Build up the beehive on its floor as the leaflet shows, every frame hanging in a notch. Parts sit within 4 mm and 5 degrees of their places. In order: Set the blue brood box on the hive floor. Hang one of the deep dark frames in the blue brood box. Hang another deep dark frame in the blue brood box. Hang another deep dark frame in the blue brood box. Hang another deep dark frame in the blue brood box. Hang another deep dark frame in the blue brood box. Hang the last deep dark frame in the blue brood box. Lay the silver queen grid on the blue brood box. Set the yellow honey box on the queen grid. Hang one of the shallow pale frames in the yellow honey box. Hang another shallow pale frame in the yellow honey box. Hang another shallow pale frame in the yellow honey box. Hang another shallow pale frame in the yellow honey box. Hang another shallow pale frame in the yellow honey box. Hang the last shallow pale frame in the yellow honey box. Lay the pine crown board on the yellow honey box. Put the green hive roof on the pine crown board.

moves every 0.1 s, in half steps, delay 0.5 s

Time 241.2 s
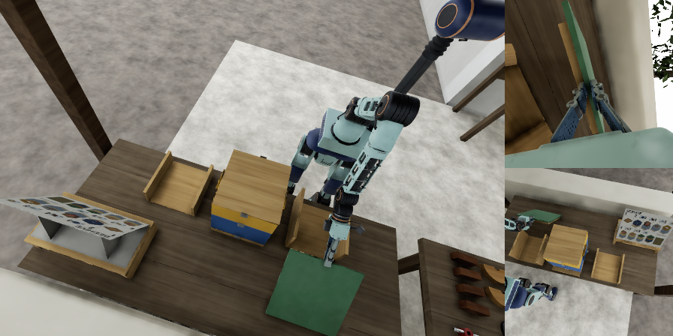C556 R614745310492575434478434428011e627616391

R500462500532498491500e476520489
R500462500528498491500
R500462502524498493500
R502456502514500495500
R502456498
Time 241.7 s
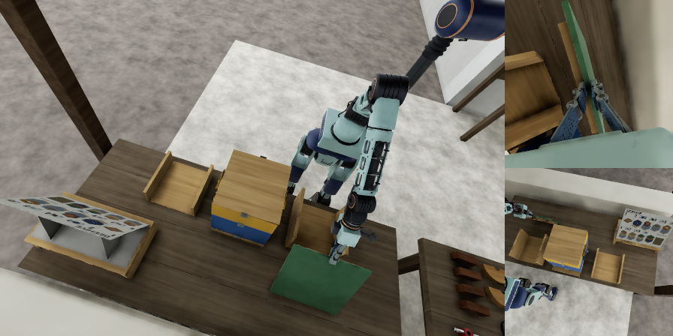C556 R613731309500592462473463411011e619609402

R500468498
hold
hold
hold
hold
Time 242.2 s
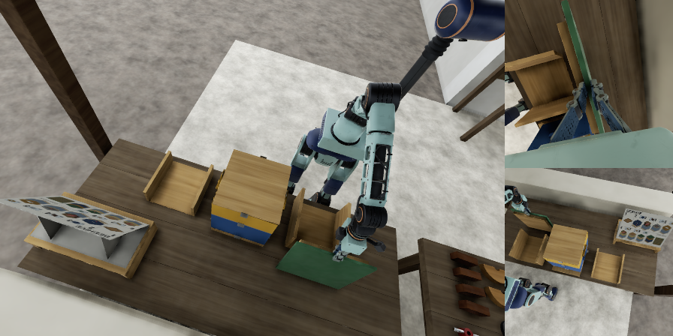C556 R613722309506599484472486405011e616613398

hold
R500492502498500500500
R500490502
hold
hold
hold
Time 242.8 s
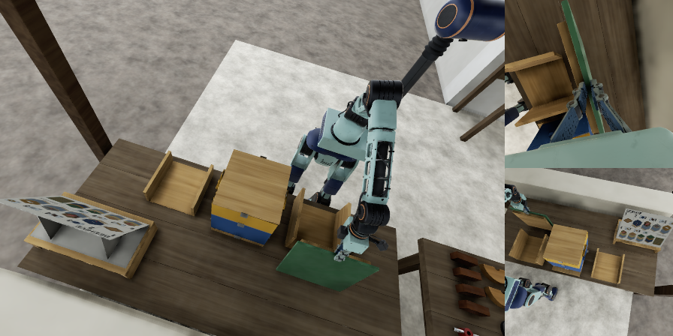C556 R613720309506598483472485405011e616612400

R500474504
R500452504
R496422506
R492402508
R490388510
R491386512e509474534
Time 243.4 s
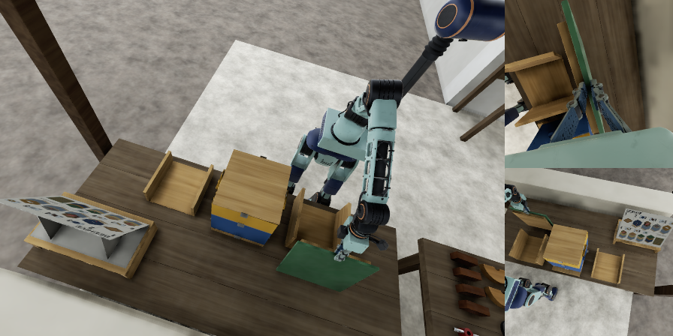C556 R613720309506598482472485405011e616612400

R490384510e507478532
R486382511e509480526
R488384511
R489384513
R491384512
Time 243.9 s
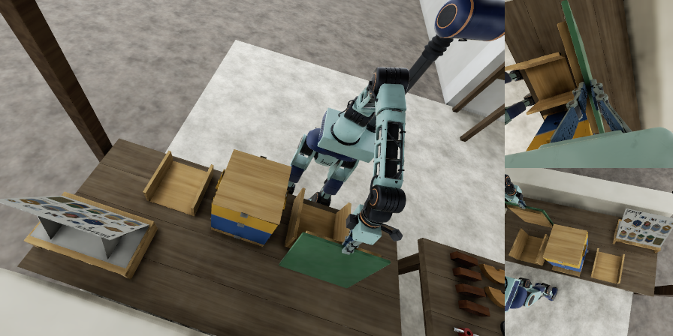C556 R611697311506598483472485405011e619606406

R488384511
R487388513
R483388517
R473392527
R458408538496500502500
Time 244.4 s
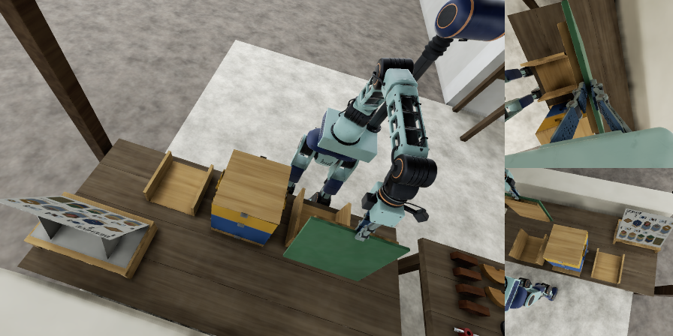C556 R608667314506598483472485405011e621602412

R436442555
R423474571
R419490580
R419492578e482484557
R421494573
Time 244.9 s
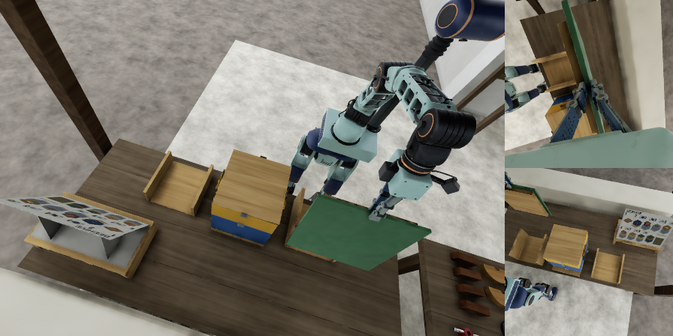C556 R603639319507598483472485405011e622603410

R419494576498500502500
R419494578
R419490578498502504500
R419492576
R419494576
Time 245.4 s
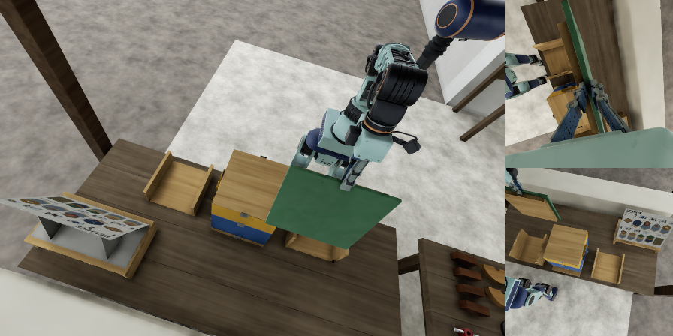C556 R582634338506598481472484405011e617598422

R419494578
R421494577
R425496571
R431502565498500502500
R448506550
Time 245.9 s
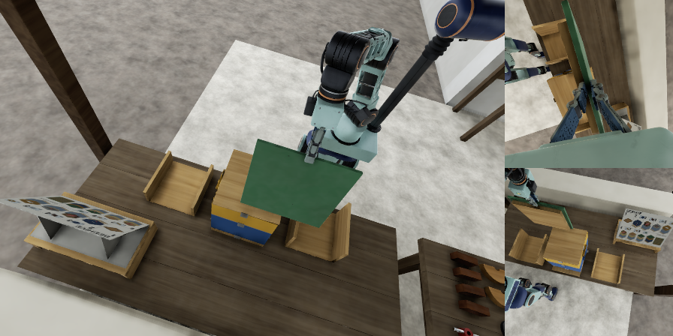C556 R559634358505598480472482406011e613597431

R467508533
R489502515
hold
hold
hold
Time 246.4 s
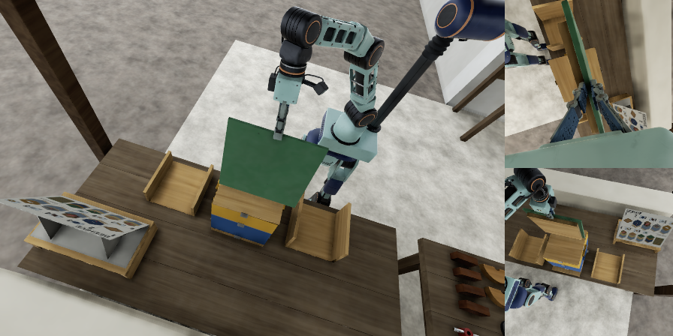C556 R539636377505598480473482406011e604600436

hold
hold
R502494502
R504494502
hold
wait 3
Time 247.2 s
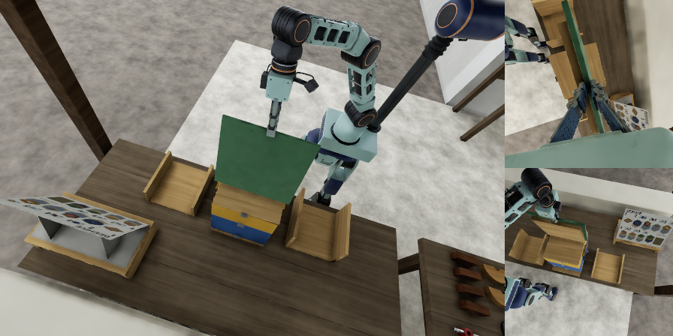C556 R536638380505598480472482406011e602601437

R505502514494500502500
R509512526490500502500
R514516537490500502500
R514520541490502502500
R516524551484502505500
R521524565478500507500
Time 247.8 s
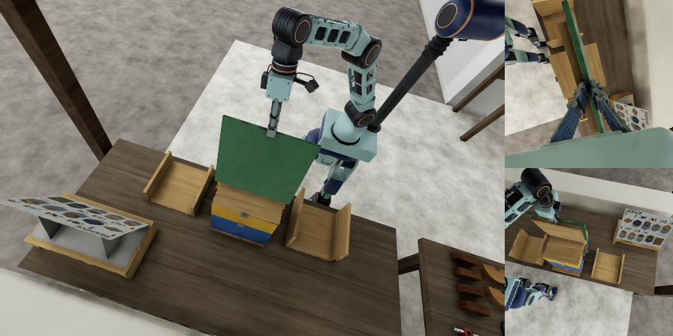C556 R536638380505598480472482406011e602601437

R523522579472500509500
R526530583470500509500
R525538581472502507500
R525542577472500507500
R523548575472500507500
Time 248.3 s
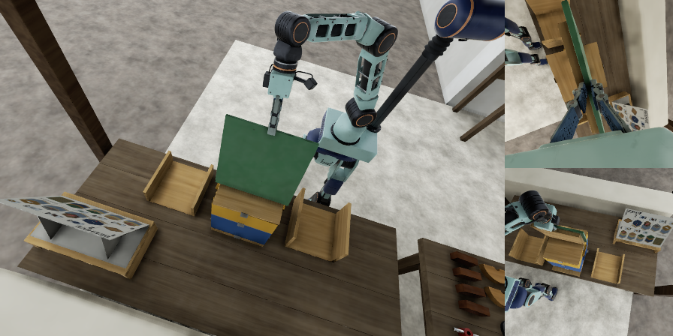C556 R539645389502595470473471408011e616593448

R523552573472500507500
R521556569470500507500
R521562565470500507500
R518564553470500507500
R514566539470500505500
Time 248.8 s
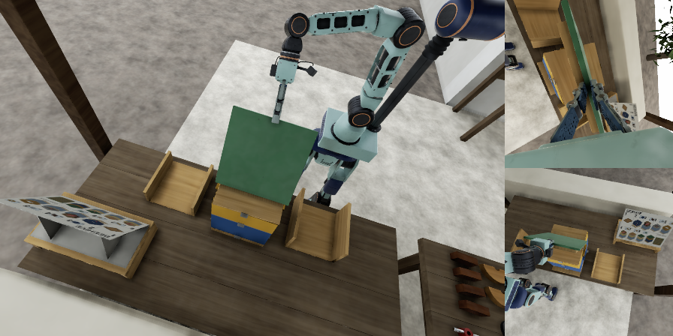C556 R545655411493583444477444420011e637587454

R507570520470498505500e430520555
R502574502470498505500
R498574490470498507500
R497570482470500505500
R497560482476500505500
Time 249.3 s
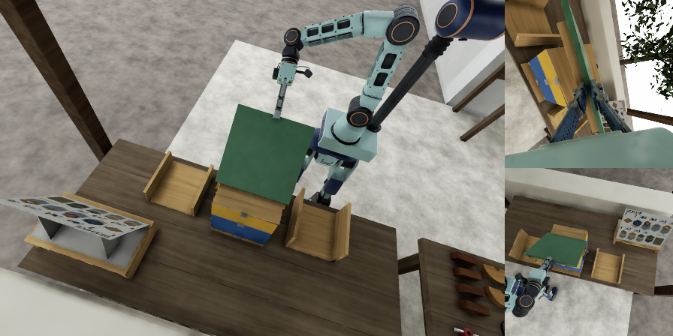C556 R550671429486562423483422440011e634588458

R497550484482500503500
R497540486486498503500
R497532486488498503500
R498516492
hold
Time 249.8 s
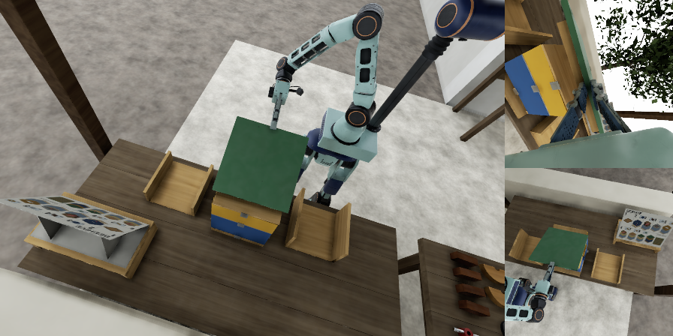C556 R551691430483536408491407466011e613597474

R502498498500500498500
hold
R502500498
R500510494494500500500
R495522486490500502500
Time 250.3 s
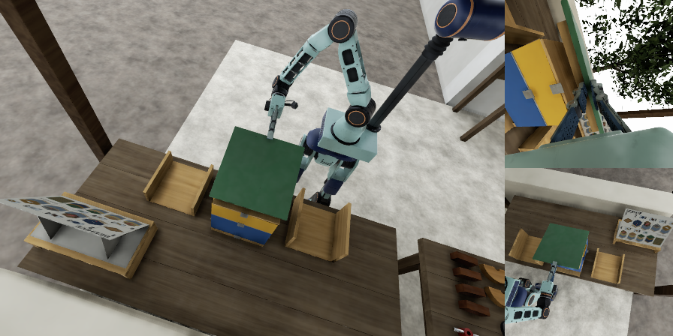C556 R550701427482523404494403478011e600607483

R493532480486500503500
R493536478486500503500
R495536480486500503500
R495534484486500503500
R498528490488500503500
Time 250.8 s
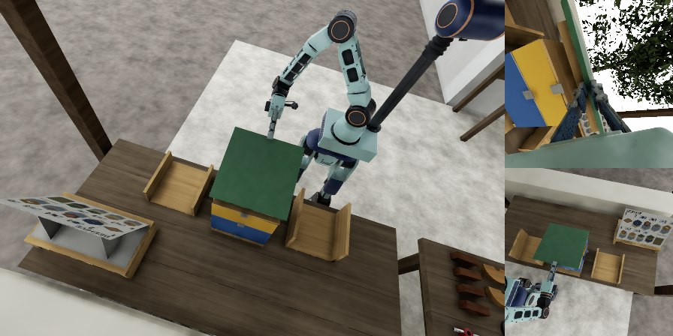C556 R550702427482521404494402479011e598608484

R500522496492500500500
R500518500492500500500
R502518500494500500500
R502514500494500500500
R502512500496500500500
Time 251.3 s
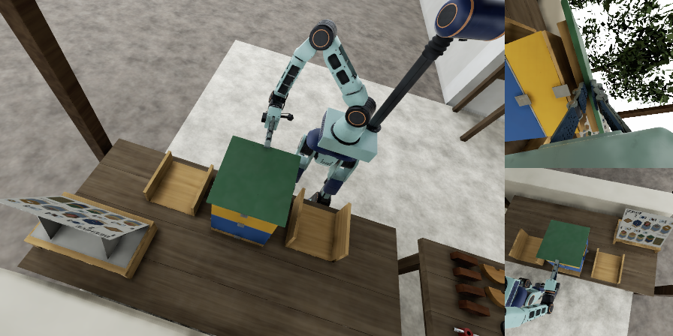C556 R548712422481508402498400492011e587622491

R500506500
R500502500498500500500
hold
hold
hold
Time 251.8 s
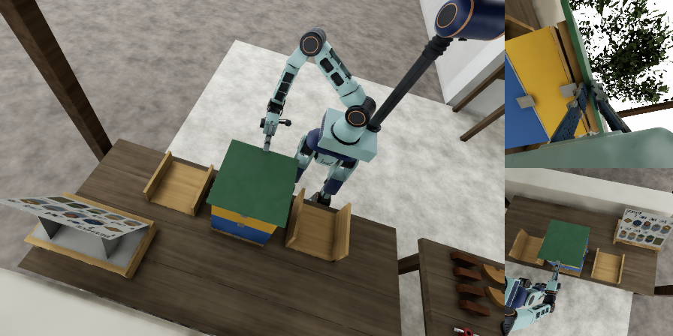C556 R548718421481501402500400499011e582632495

hold
R500498500500500500510
R500498500500500500506
hold
hold
R502502508
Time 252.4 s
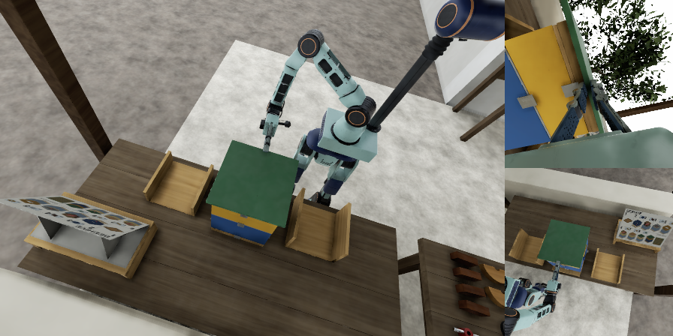C556 R548719422481500402500400500011e581633496

R507502522
R511500534
R512500538
R509500528
R503500512
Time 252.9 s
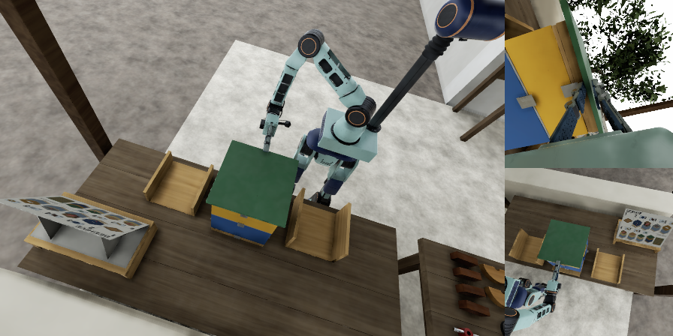C556 R548719422481500402500400500017e581633496

hold
hold
hold
hold
hold
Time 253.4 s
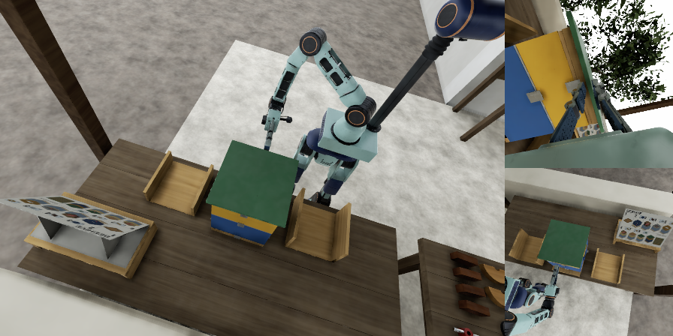C556 R551719429481500402500400500017e583633499

R498502500
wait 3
R502486508500500500540
R505470518500500500540
R509452532500500500540
R514436541500500500535
R514428547
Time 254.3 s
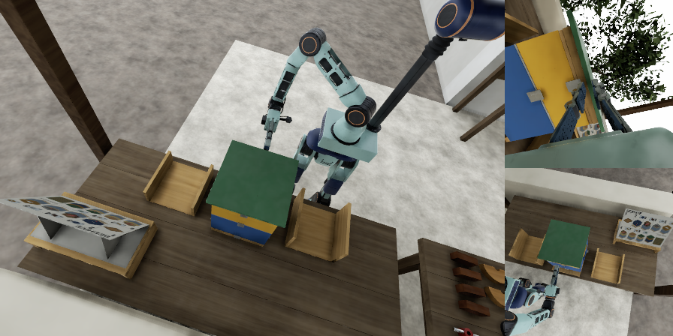C556 R550719429481500402500400500017e583633499

R514430545
R510446536
R507464522e526480501
R502482510
hold
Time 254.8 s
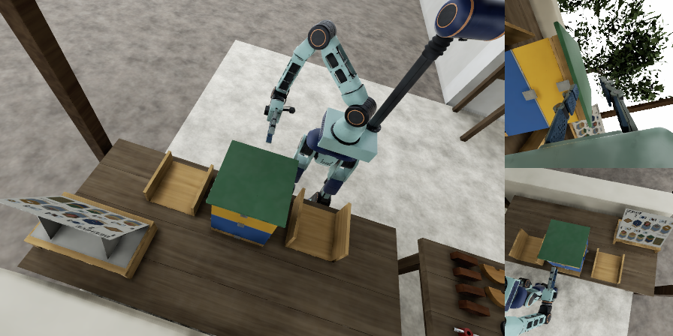C556 R553707437481501402500400499058e589625498

hold
hold
hold
hold
hold
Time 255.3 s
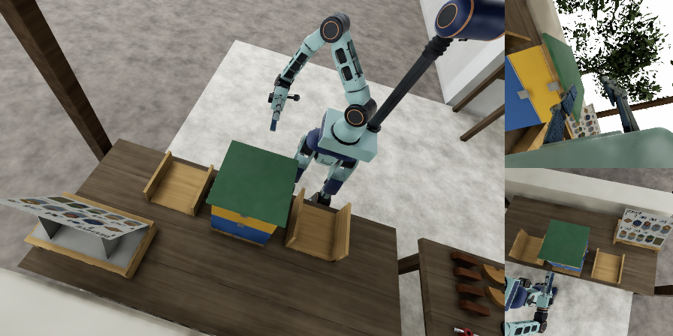C556 R555696444481501402500400499060e598615497

hold
hold
hold
hold
hold
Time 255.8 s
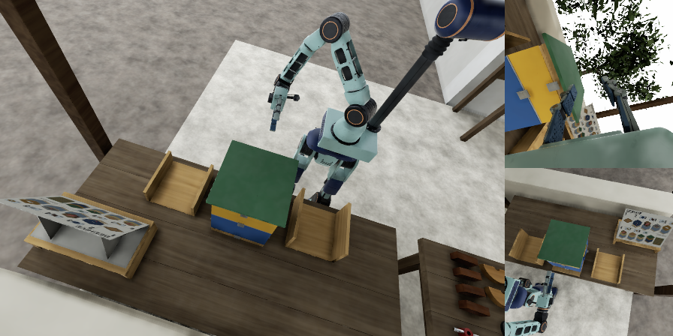C556 R555697444481500402500400500060e598615497

hold
hold
hold
hold
hold
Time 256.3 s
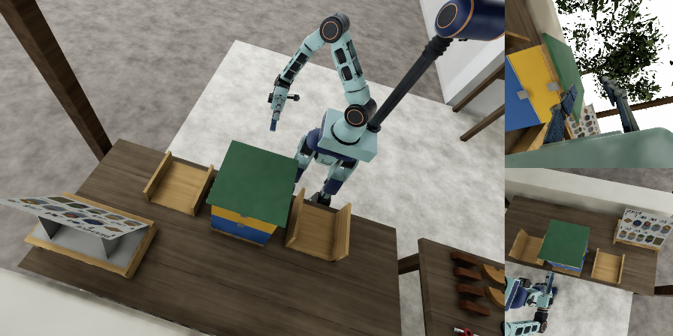C556 R555697444481500402500400500060e598616497

done
